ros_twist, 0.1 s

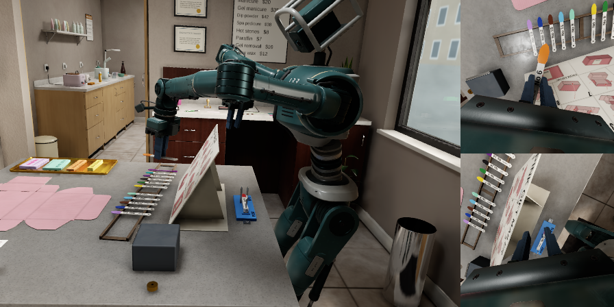R 297 -84 295, 15 -21 -97, -81 -59 0, 28. L 534 111 229, 12 -7 -99, -51 -86 -1, 12. Base. Camera 375 1177 547, -6 -96 -28, -100 4 5

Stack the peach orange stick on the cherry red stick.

right_twist: {linear: {x: 0.255, y: -0.075, z: 0.007}, angular: {x: 0.13, y: 0.12, z: 0.92}}
right_gripper: {position: 0.028}
left_twist: {linear: {x: -0.168, y: -0.043, z: 0.208}, angular: {x: 0.04, y: 0.08, z: -0.61}}
left_gripper: {position: 0.000}
cmd_vel: {linear: {x: 0.000, y: 0.000}, angular: {z: 0.00}}
